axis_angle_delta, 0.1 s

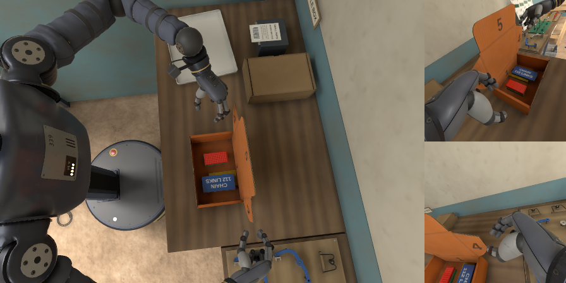R 579 -259 183, 13 81 -57, 99 -17 0, 22, tips 15 28 124, 23 65 125, 6 65 125, -10 40 66, -21 39 60. L 495 121 160, -22 -35 -91, -80 59 -3, 56, tips 15 -11 125, 24 -82 125, 7 -82 125, -10 -40 66, -22 -39 59. Base. Camera 474 -149 902, 3 23 -97, 99 -12 0

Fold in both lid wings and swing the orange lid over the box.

right position: 0.0 0.0 0.0; gripper: 2.3; thumb: 0.0 0.0 0.0; index: 0.0 0.0 0.0; middle: 0.0 0.0 0.0; ring: 0.0 0.0 0.0; little: 0.0 0.0 0.0
left position: 0.5 1.8 0.6; rotation: -0.49 0.27 0.83 9.6; thumb: 0.0 0.0 0.0; index: 0.0 0.0 0.0; middle: 0.0 0.0 0.0; ring: 0.0 0.0 0.0; little: 0.0 0.0 0.0
base: 0.0 0.0 0.0
